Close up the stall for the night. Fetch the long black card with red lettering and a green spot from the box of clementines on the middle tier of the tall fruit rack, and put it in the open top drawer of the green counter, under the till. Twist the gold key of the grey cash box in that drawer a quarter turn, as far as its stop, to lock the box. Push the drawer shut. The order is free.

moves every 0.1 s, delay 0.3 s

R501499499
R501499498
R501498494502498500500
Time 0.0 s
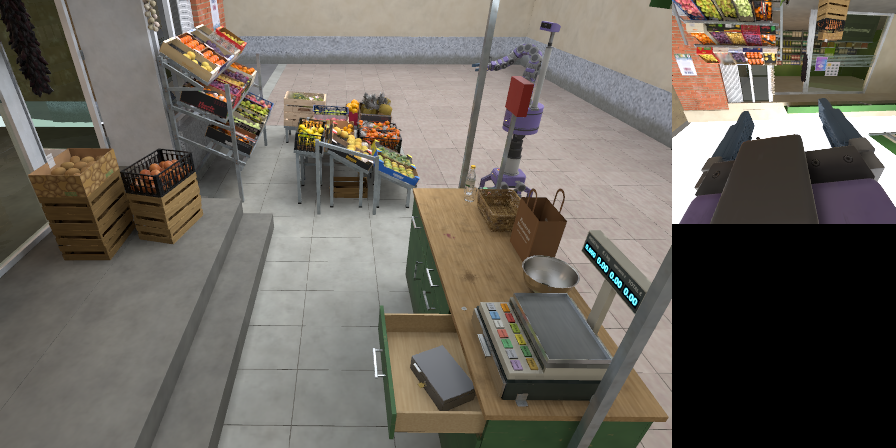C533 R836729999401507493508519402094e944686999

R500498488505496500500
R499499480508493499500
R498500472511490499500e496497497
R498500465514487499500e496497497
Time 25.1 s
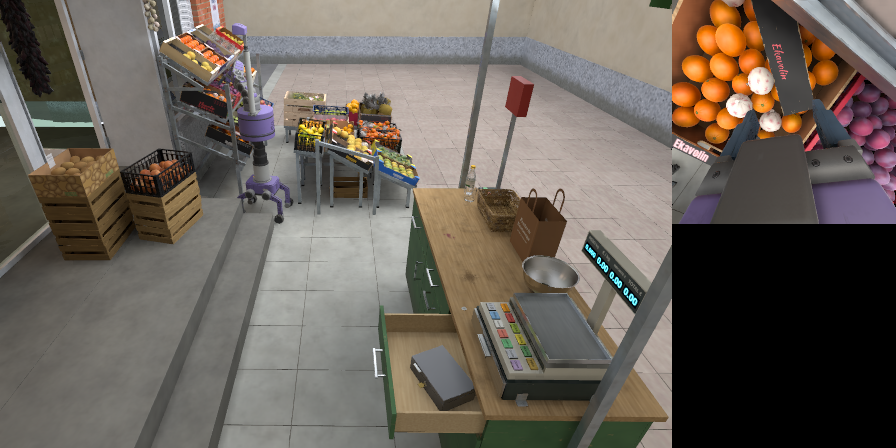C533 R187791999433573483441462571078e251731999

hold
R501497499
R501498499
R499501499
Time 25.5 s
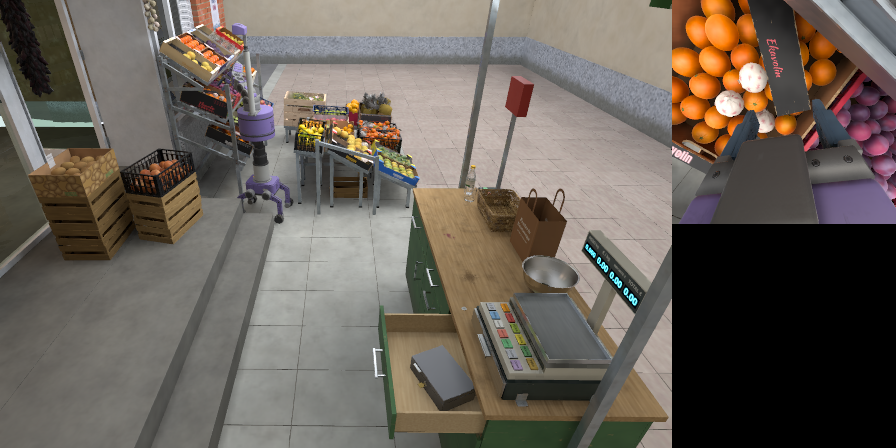C533 R186792999433572482439461569078e250734999

R495504498501500500500
R489510498501499500500
R482516498502499500500
R479520499502499500500
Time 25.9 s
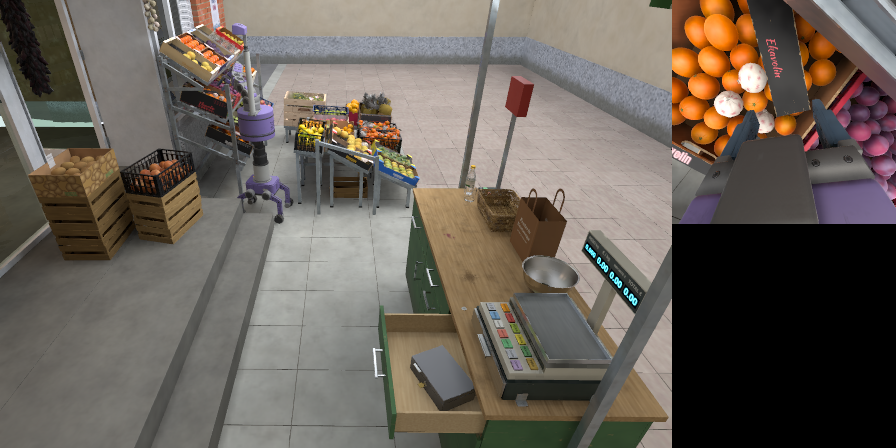C533 R185793999433572483439461569078e249735999

R480518498502499500500
R485516498
R489510497
R492506498
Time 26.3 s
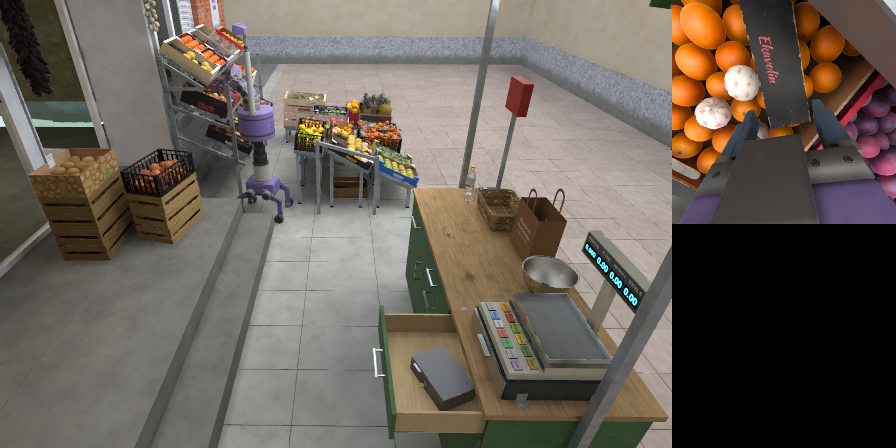C533 R176803999434573483438459567078e242742999

R494503498
R497502498
R499501498
hold
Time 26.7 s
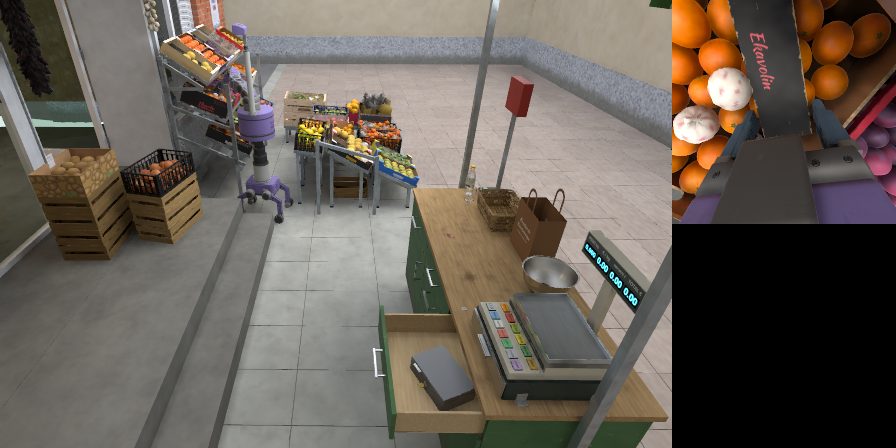C533 R172805999434573483438459567078e239745999

hold
R500500498500500500497
hold
R499500498501500500497
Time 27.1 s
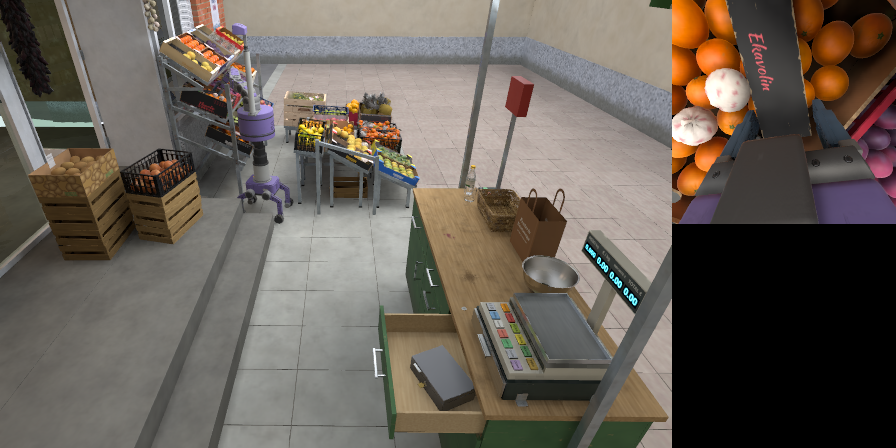C533 R172806999434573483438459567078e239746999

hold
R499499499500500501497
hold
R499500499500501501497
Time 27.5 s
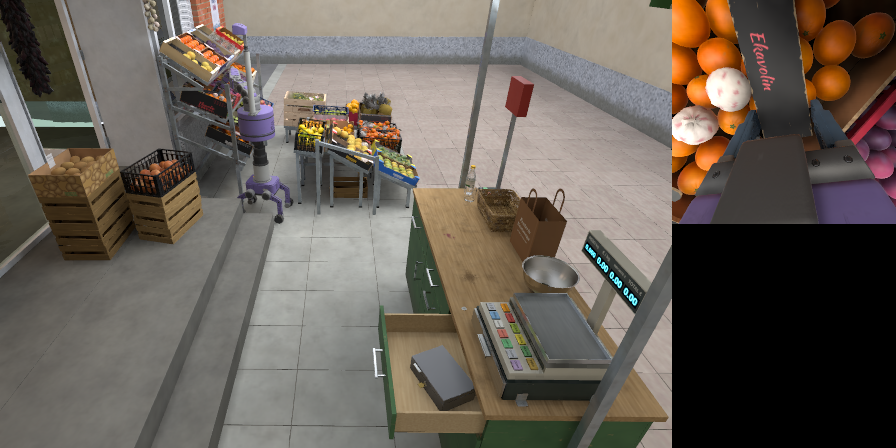C533 R172806999435574483437459566071e239746999

hold
hold
hold
hold
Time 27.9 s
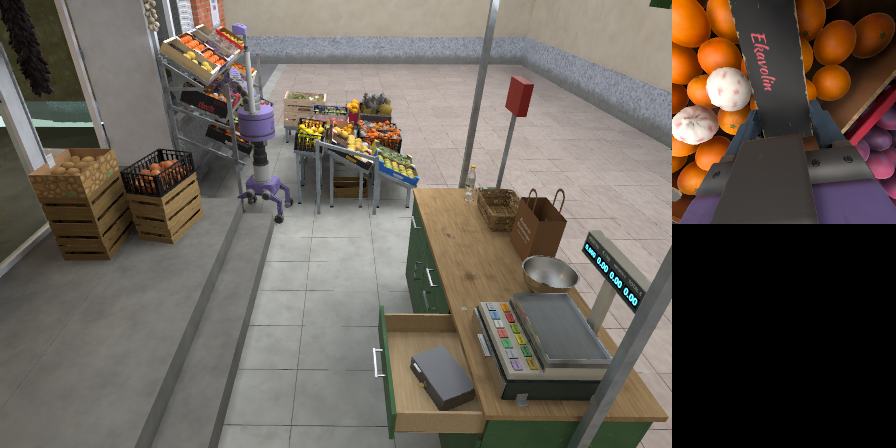C533 R172806999434573483437459567070e239746999

hold
R502497498
R506494498
R513489497
R520485497500501500500
R529485497500503500500
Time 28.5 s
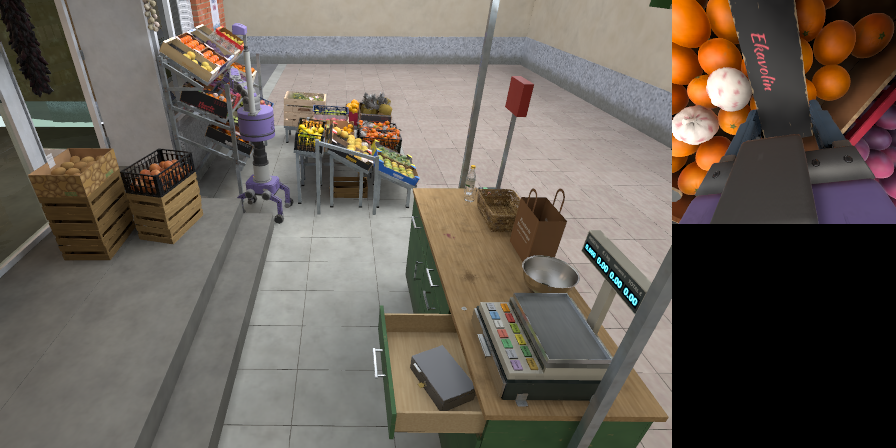C533 R173805999434573483438459567070e240745999

R537487498499505499500
R544494498498508499500
R547499500498510499500
R550503499496511499500
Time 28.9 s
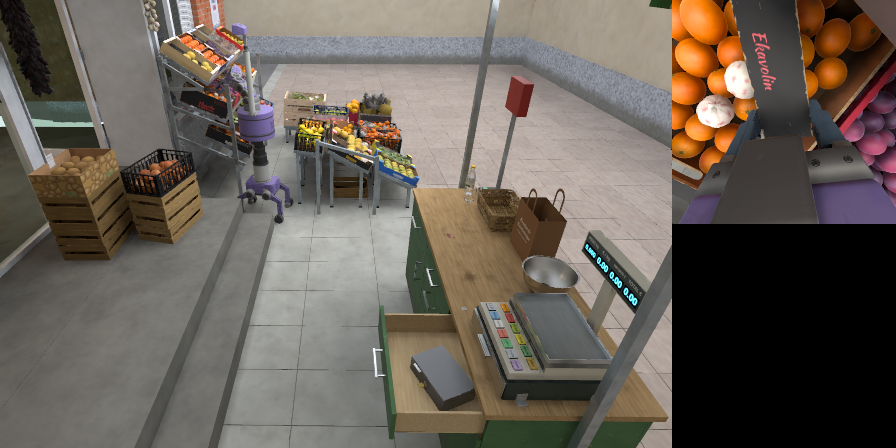C533 R184800999433573485441460570070e248736999

R551504500496512498500e545488499
R546504499496513498500e547485500
R541500498496514498500e545483500
R537499497495515498500e541485496
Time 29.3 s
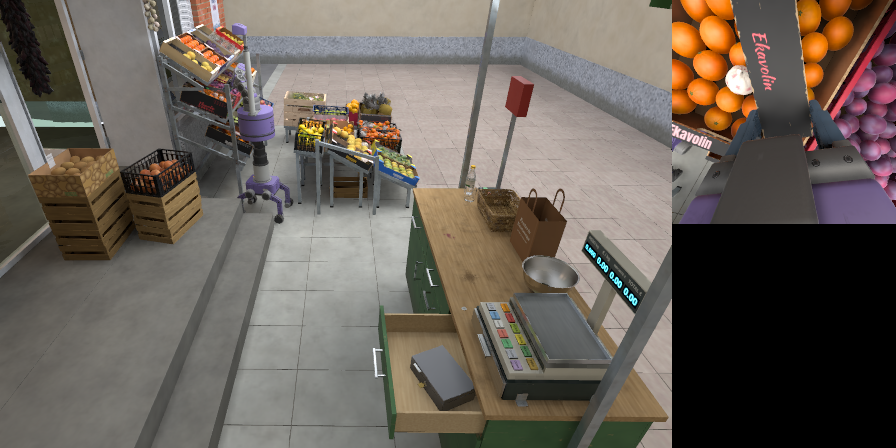C533 R205802999433574493453464581070e268730999

R533497496495516498500
R529496496496517498500
R528495495496518498500
R529496494495518499500
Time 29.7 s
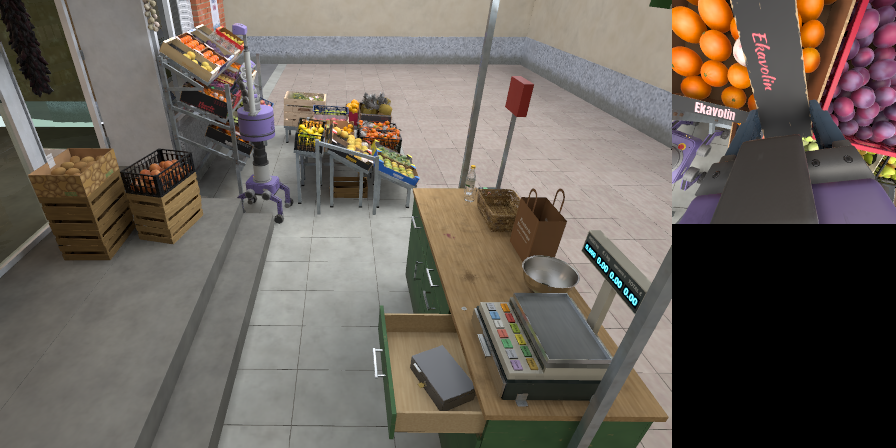C533 R220802999434575503472471591070e287723999

R528496494494517499500
R528497495494517498500
R528495495495517498500
R525493492495517499500
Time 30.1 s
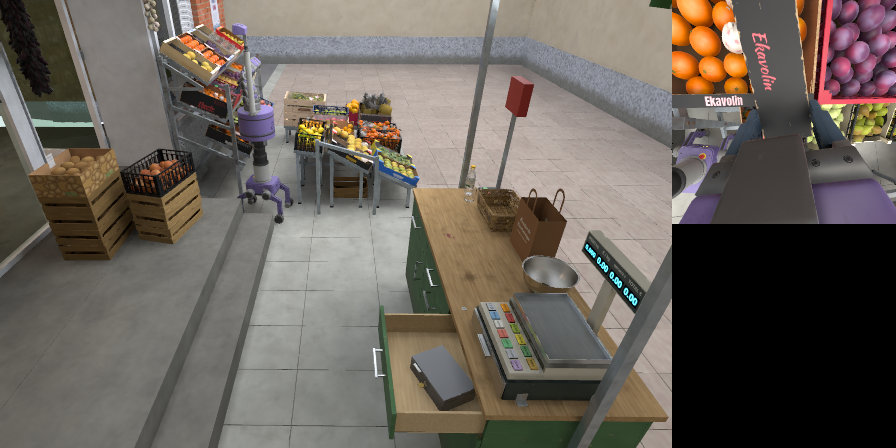C533 R232801999438577515497478598070e299717999

R522492492495518498500
R516492488495518498500
R513489487495518498500
R510488484495517499500
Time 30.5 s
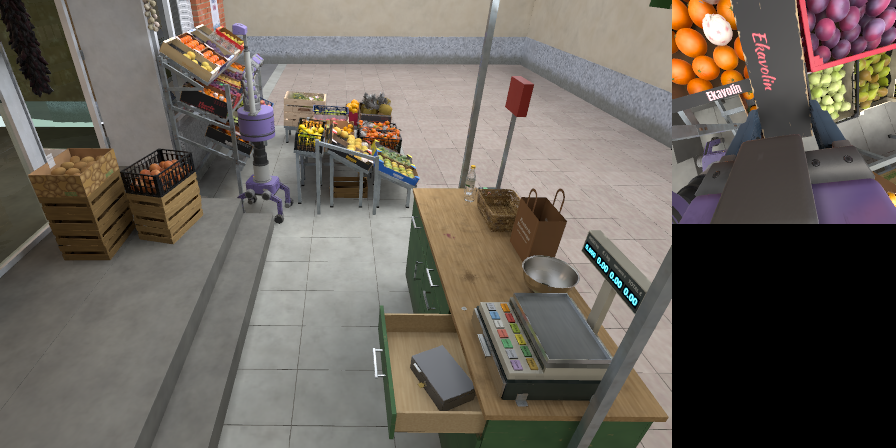C533 R243799999446580525522486596070e304709999

R509487484495517499500
R508488483494517498500
R508486483495517498500
R507487483495517498500
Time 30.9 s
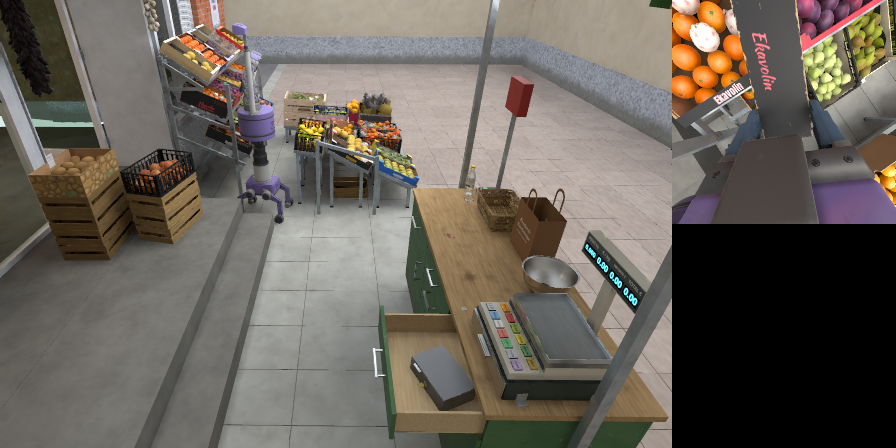C533 R248795999455583532547492588070e299699999

R508488482494518498500
R507487483495518499500
R507486483495517499500
R508487483495517498500
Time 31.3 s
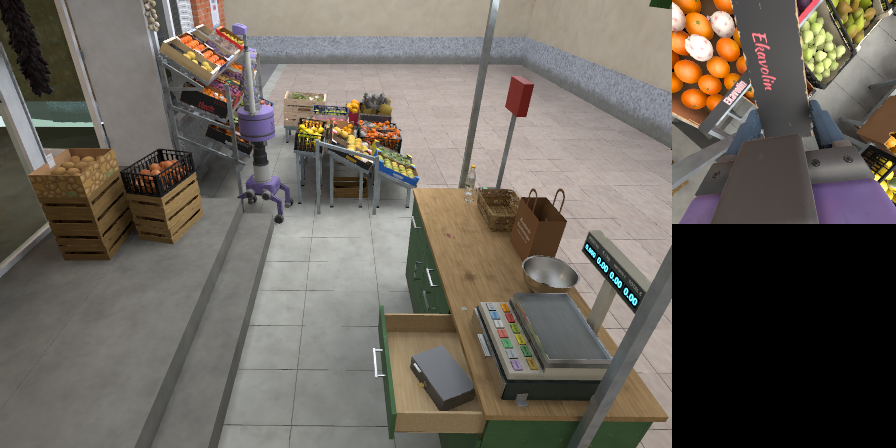C533 R251790999467588536569496572070e289690999

R508488483495517498500e469490475
R507488485496516499500
R506489486496513499500
R505493490497509499500
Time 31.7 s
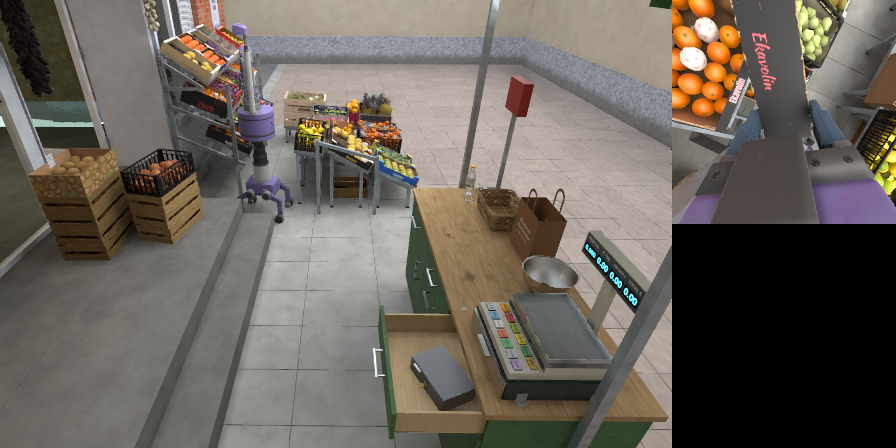C533 R254785999479591536586499552070e277685999

R504495493498506499500
R502497496498503500500
R501498498499501500500
R501498499
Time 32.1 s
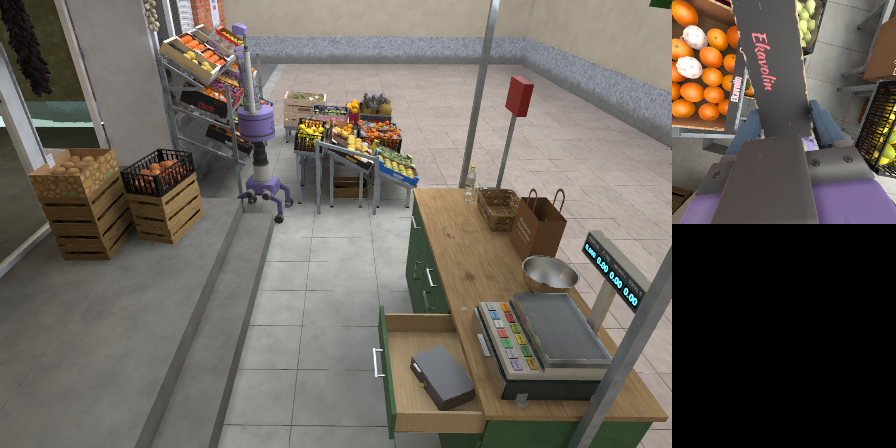C533 R256782999486592535593500538070e270683999

hold
hold
hold
R501498498
R500498497
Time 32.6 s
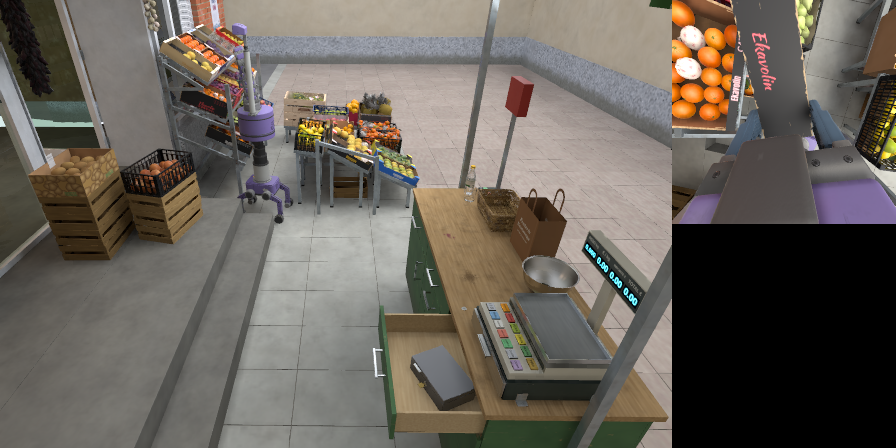C533 R256782999486593534593500537070e270683999

hold
hold
hold
B499500498
B494501492
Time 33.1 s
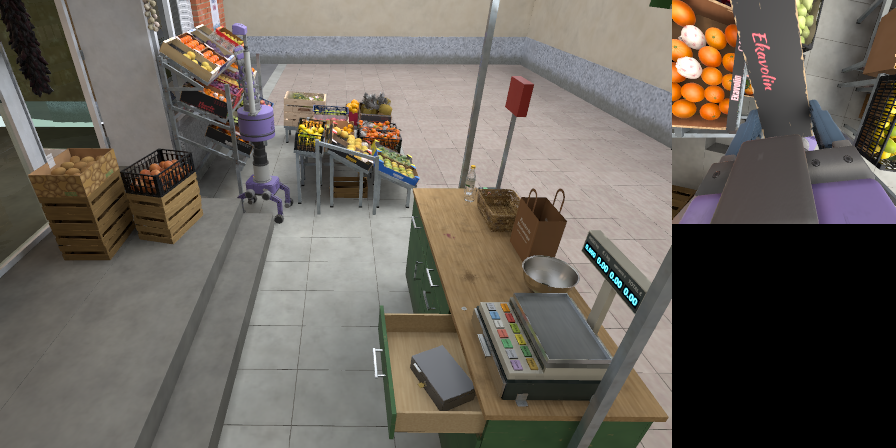C533 R256782999486593534593500537070e270683999

B487502483
B478502473
B471503464
B464505455
B458507447
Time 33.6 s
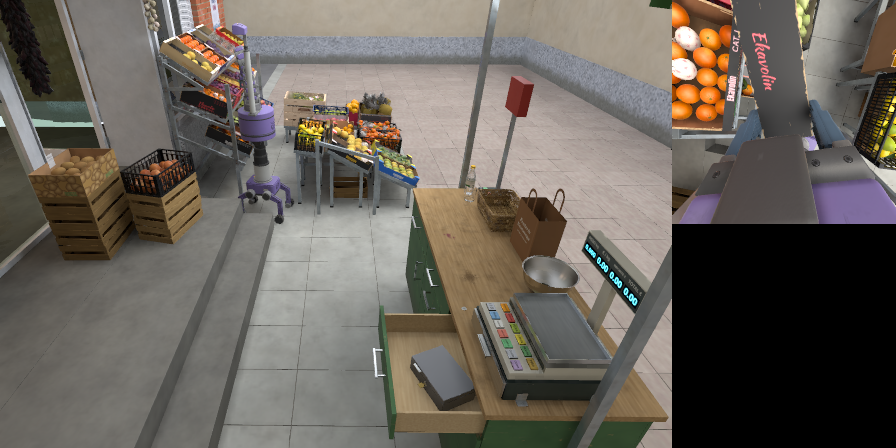C533 R263782999488593535594500534070e277683999

B452508440
B448508433
B444509429
B441510425
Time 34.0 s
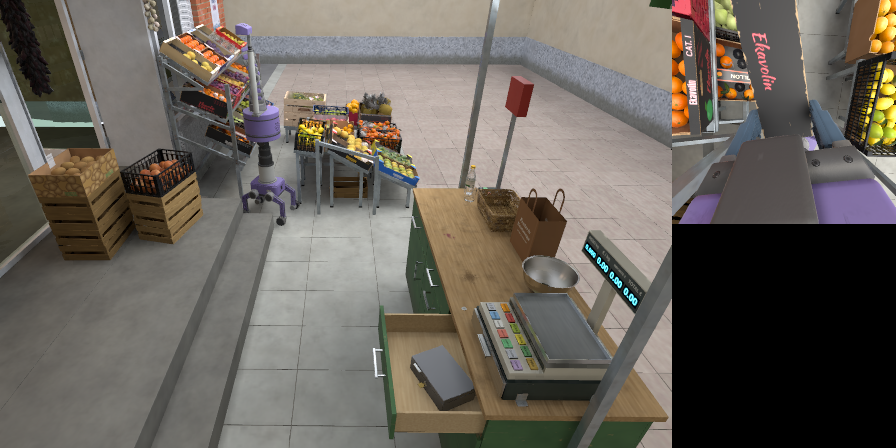C533 R296782999493593536598500520070e301683999

B438511421
B438511420
B437511419
B437511420
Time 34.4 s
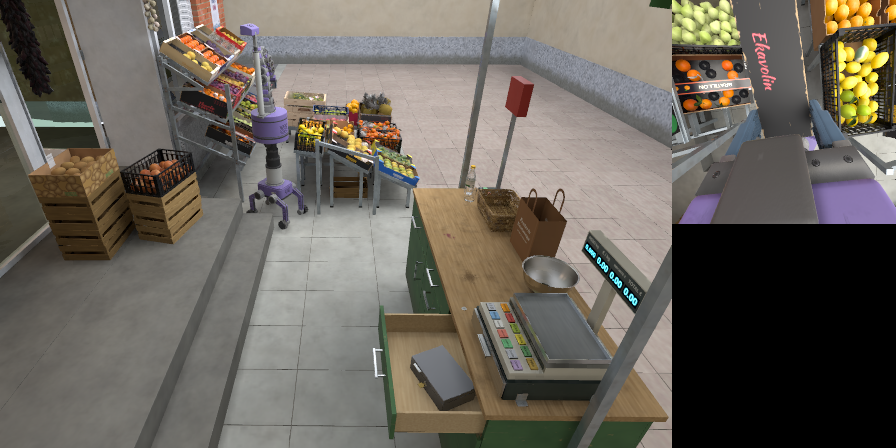C533 R344782999501593537600500498070e335683999

B438511422
B441510424
B444509428
B448508434
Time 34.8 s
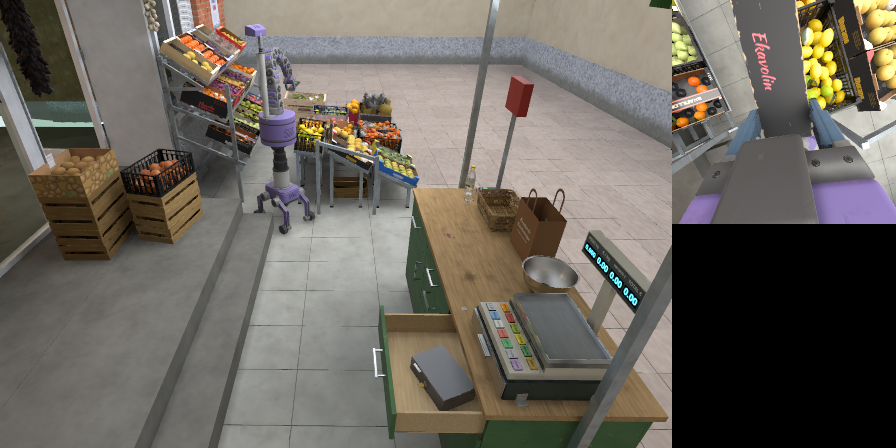C533 R393782999509593536597500474070e366683999

B453508440
B458507447
B465505455
B471504463
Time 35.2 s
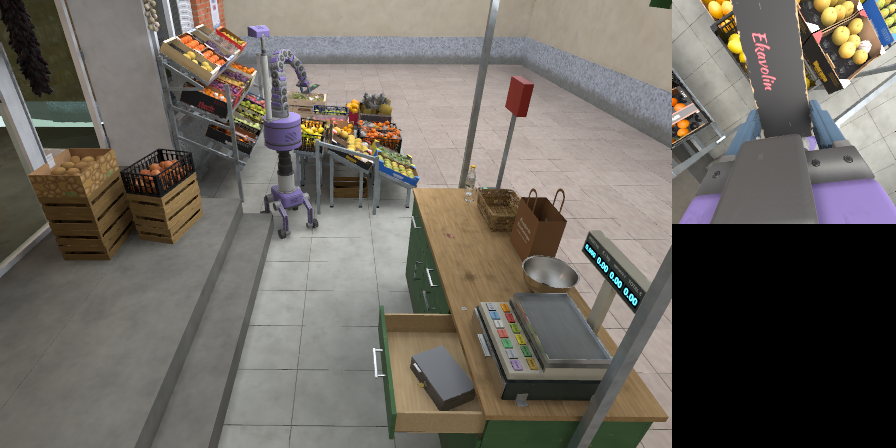C533 R429782999517593533589500454070e390683999

B479503473
B486501482
B493500491
B493498491
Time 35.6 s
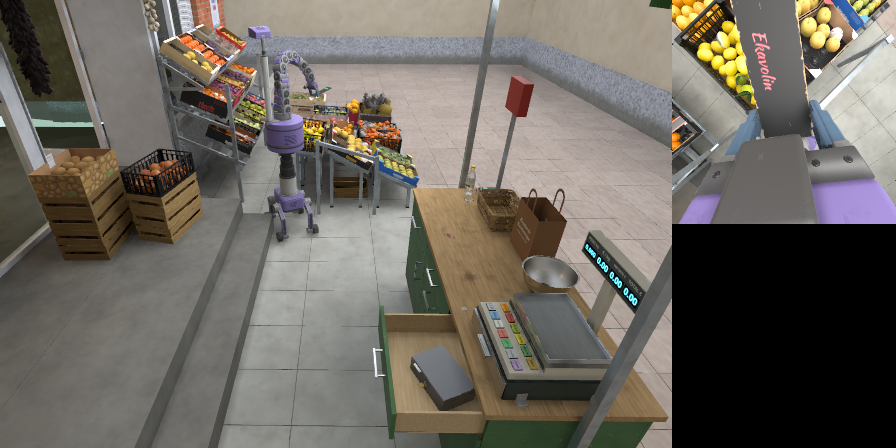C533 R448782999521593531582500443070e401683999

B483494478
B469490460
B458487446
B453486440
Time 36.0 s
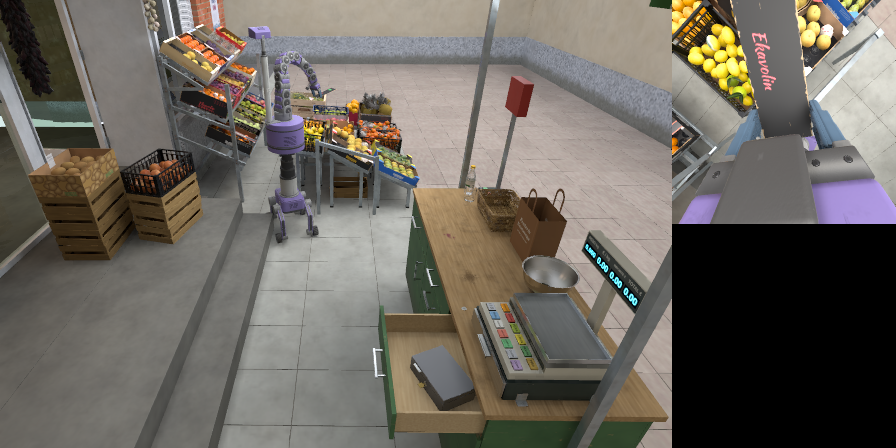C533 R453782999522593529580500440070e406683999

B454486442
B460488449
B472492463
B486497482
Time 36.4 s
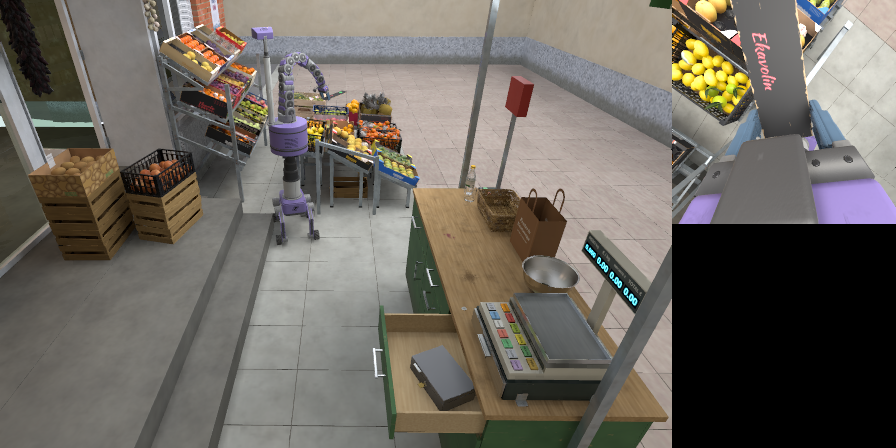C533 R480782999527593526569500428070e426683999

B496499496
B497499500
B494497498
B491494497
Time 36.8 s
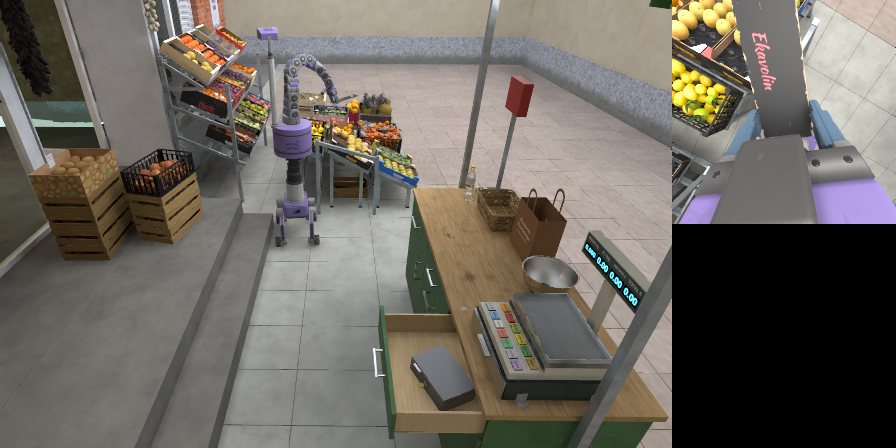C533 R493782999529593524563501422070e432683999

B487492496
B484491495
B481490493
B478490492
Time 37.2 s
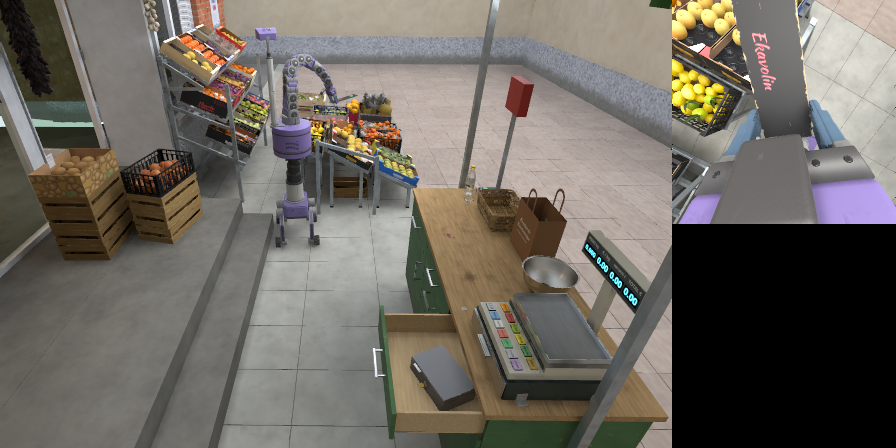C533 R494781999529593523562500422070e436683999

B474489491
B471487490
B469485490
B466484489
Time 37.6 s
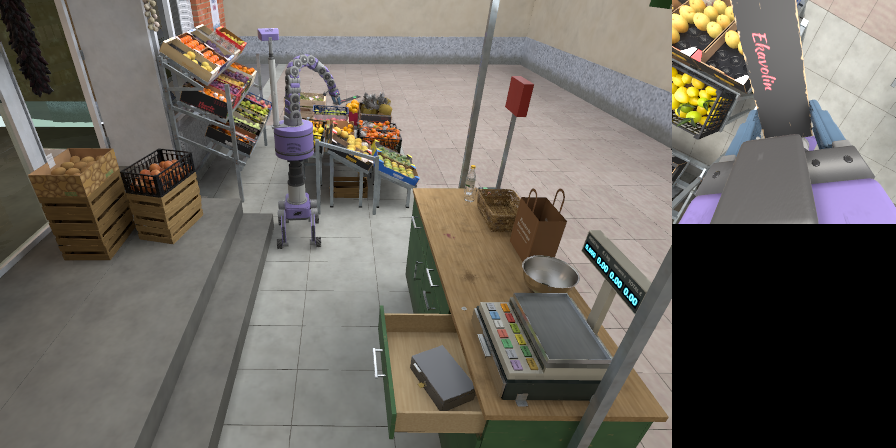C533 R502782999530593522560500420070e442683999

B464483488
B461481486
B458480485
B455479485
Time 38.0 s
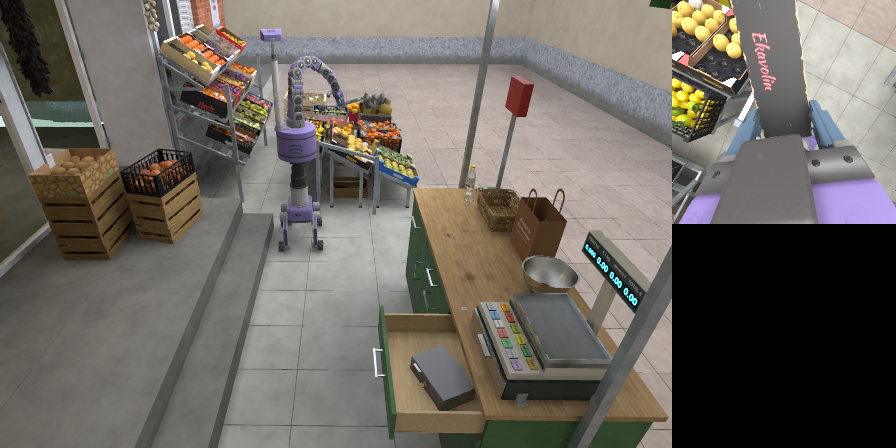C533 R513782999530593521557500418070e452683999

B453478485
B451477483
B449476482
B447475482
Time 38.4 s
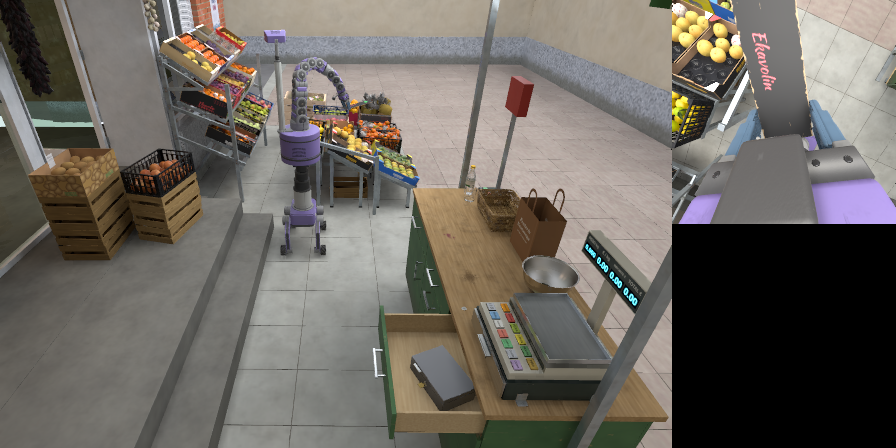C533 R524782999531593520554500416070e463683999

B445474482
B442473481
B441472480
B440472479
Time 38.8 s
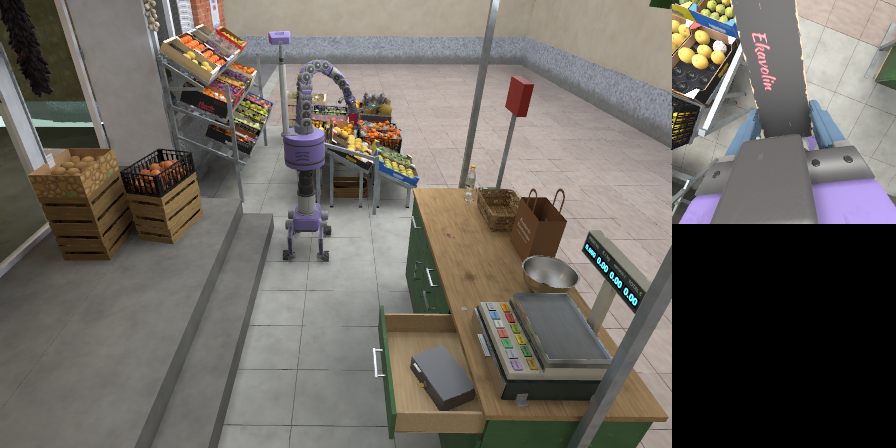C533 R538782999532593518549500413070e476683999

B437471478
B436470478
B436470478
B434469478
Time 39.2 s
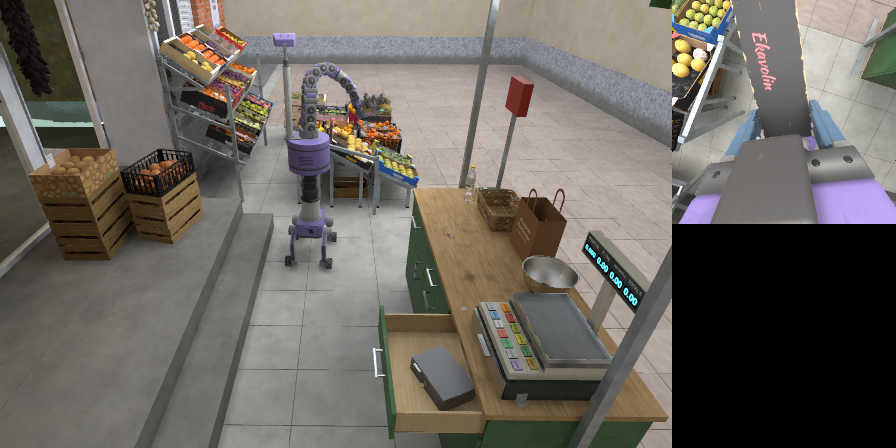C533 R553782999533593516544500410070e489683999

B433469478
B433469477
B432469476
B431468477
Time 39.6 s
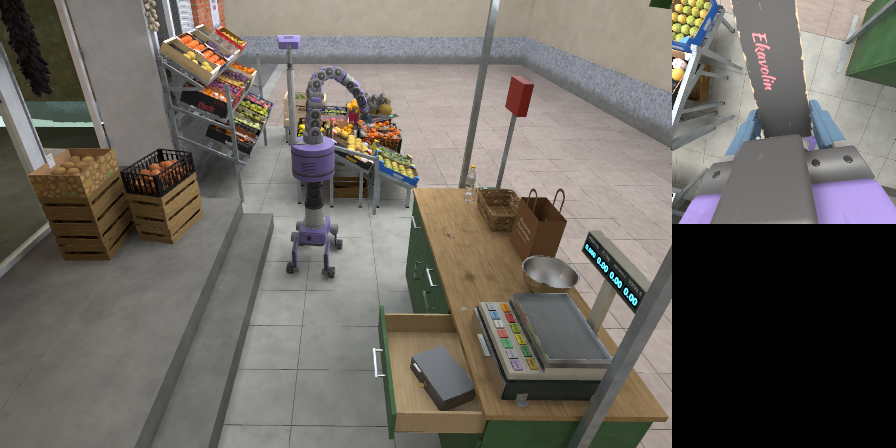C533 R568782999534593514537500407070e501683999

B430467477
B430467476
B430468476
B430468476
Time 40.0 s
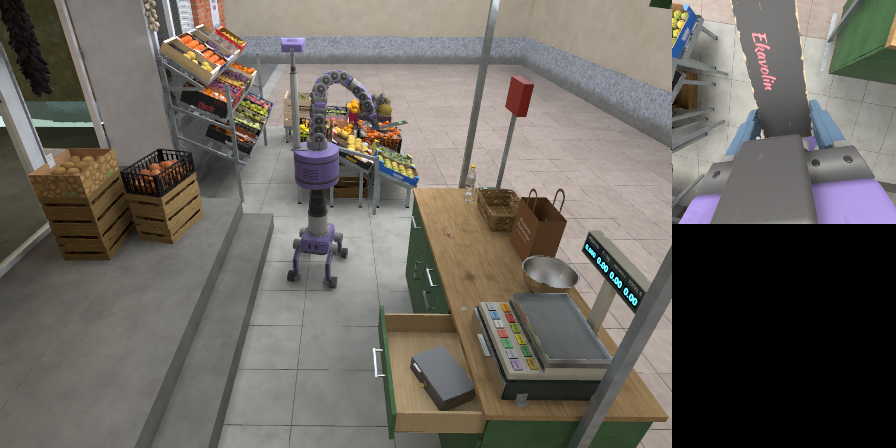C533 R577782999535593512531500405070e511683998

B431468477
B430468476
B431468476
B432468477
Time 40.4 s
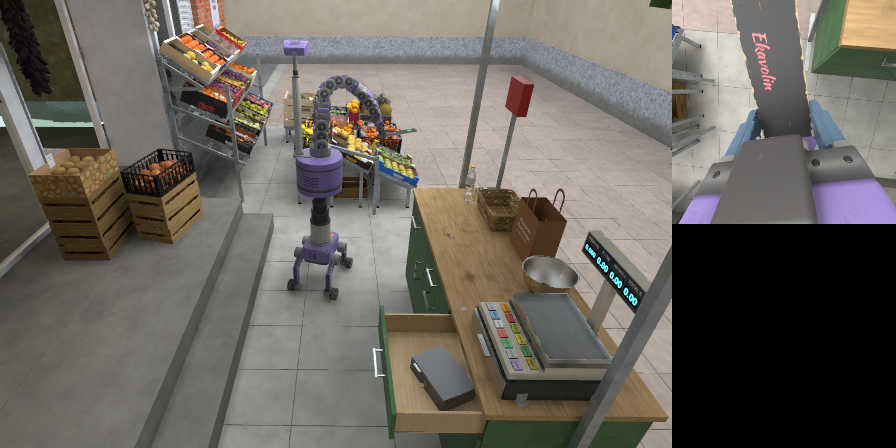C533 R586782970536593509524500403070e518683961

B433468478
B433469478
B434470477
B435470478
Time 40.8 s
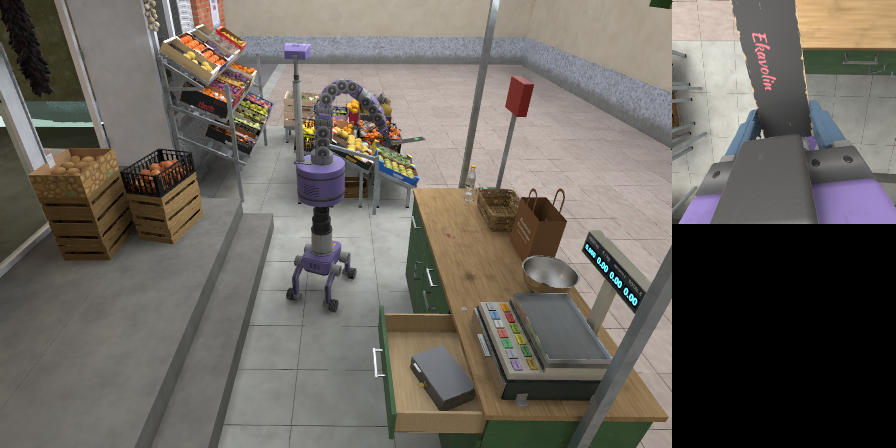C533 R591782929536593507517500402070e523683925

B437470479
B438471479
B440472479
B442473480
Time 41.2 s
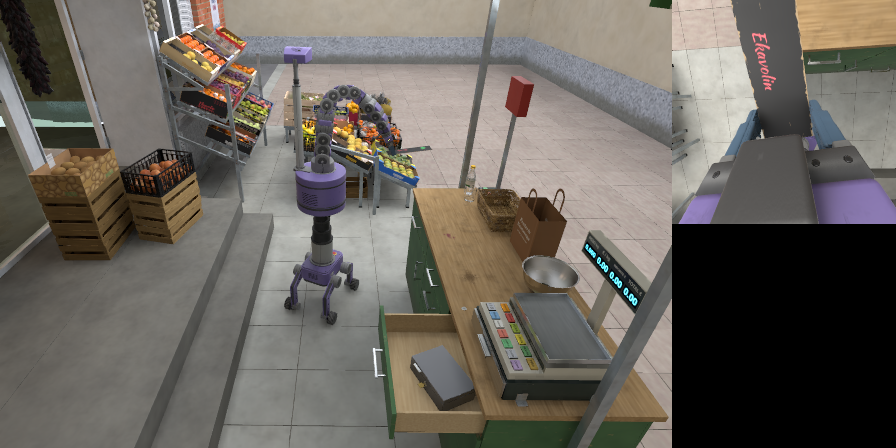C533 R593782890537593504511500401070e525683890

B444474481
B445474481
B446475482
B449476483
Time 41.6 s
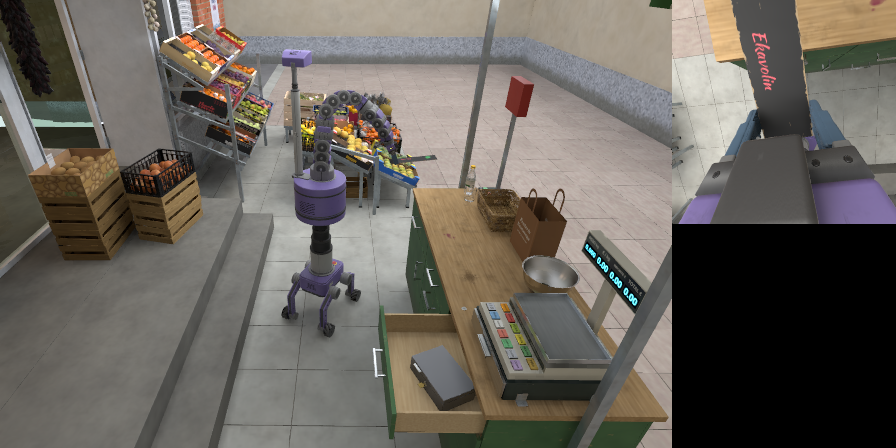C533 R593782849537593502504500400070e525683859

B452477484
B454478484
B457480485
B459481486
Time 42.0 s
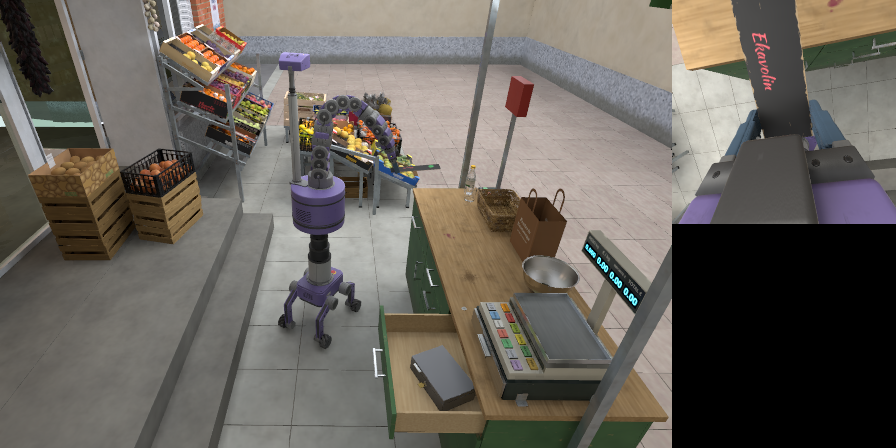C533 R591782822537593500499500400070e524683831

B462482487
B465483488
B467484489
B470486490
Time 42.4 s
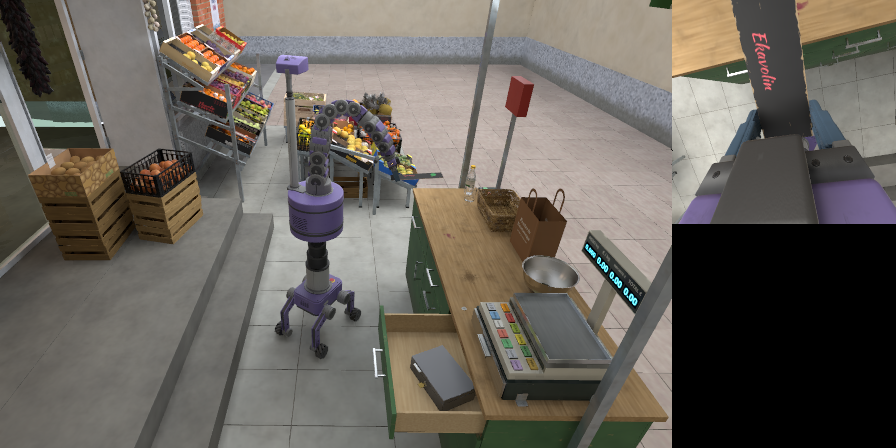C533 R588782796537593498495500400070e521683809

B472487490
B475488491
B479489493
B482491494
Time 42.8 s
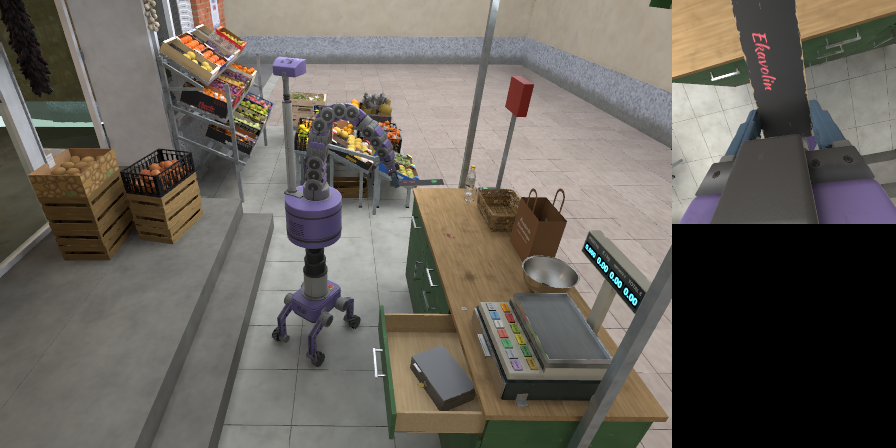C533 R585782777537593497491500400070e519683793

B485493495
B488494496
B491496497
B494497498
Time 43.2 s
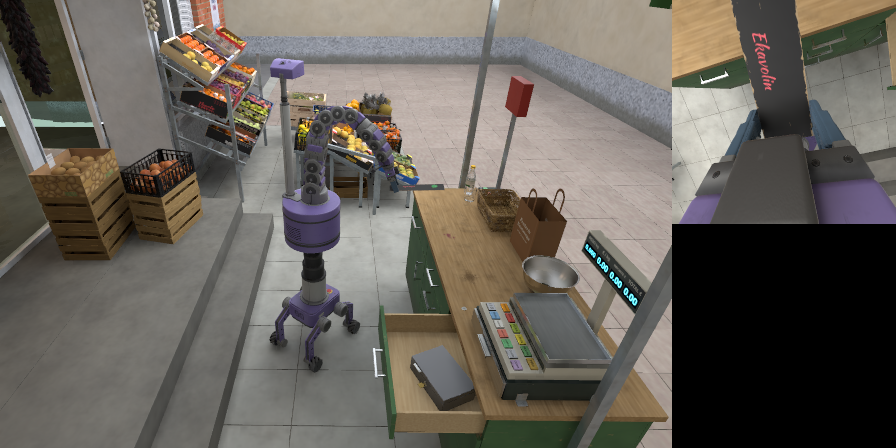C533 R583782764537593496489500401070e518683783

hold
hold
hold
hold
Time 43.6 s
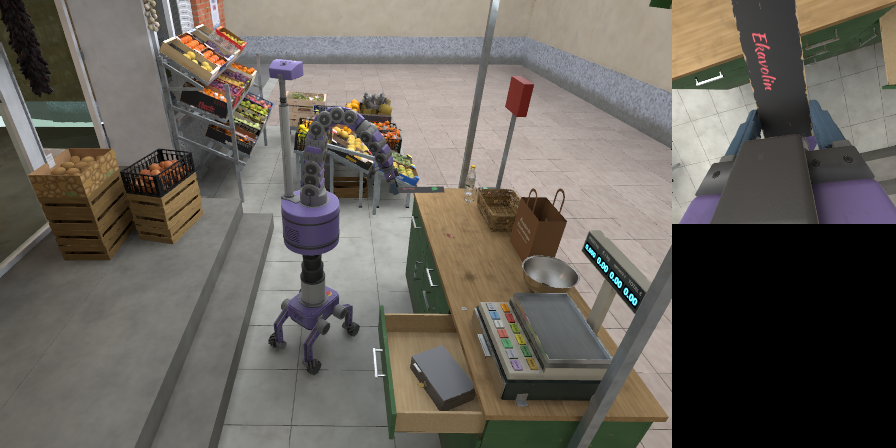C533 R582782760537593496489500401070e517683779

hold
hold
B499499500
B496497500
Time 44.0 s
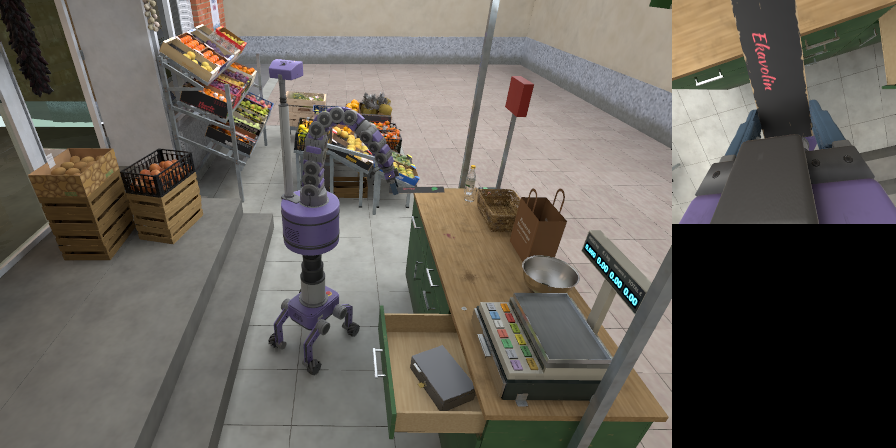C533 R582782760537593496489500401070e517683779

B491493500
B485488499
B479482499
B474478498
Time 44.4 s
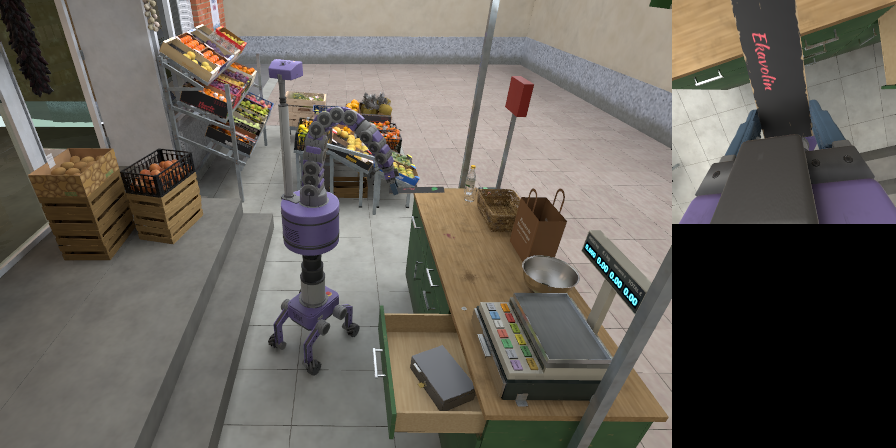C533 R582782758537593496489500401070e517683777

B469474498
B464470498
B460467498
B456464498
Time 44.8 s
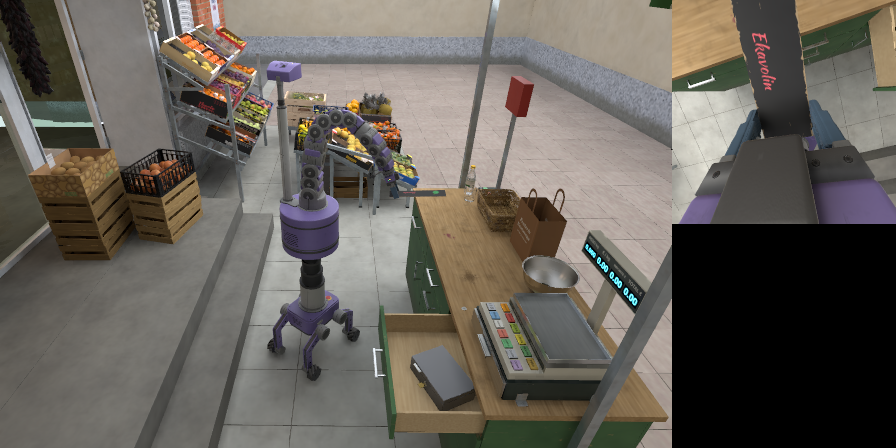C533 R582782743537593495488500401070e518683762

B453461498
B450459497
B448457497
B445455497
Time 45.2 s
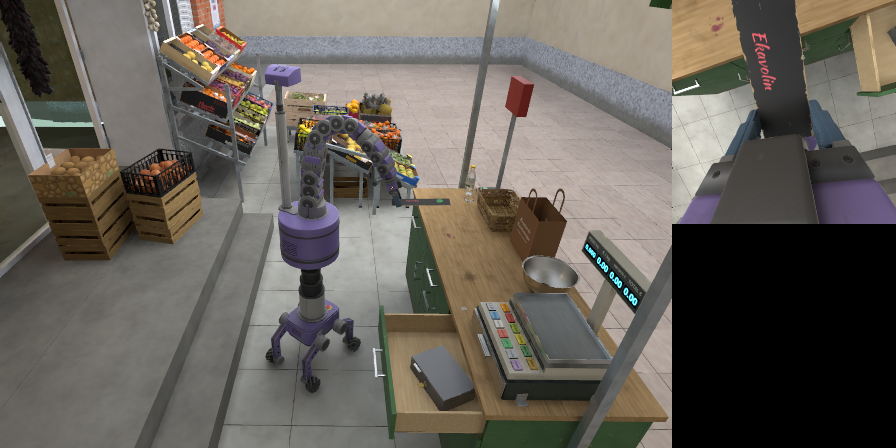C533 R582782718537593495487500401070e518683738

B445455497
B445454497
B445454497
B445455497
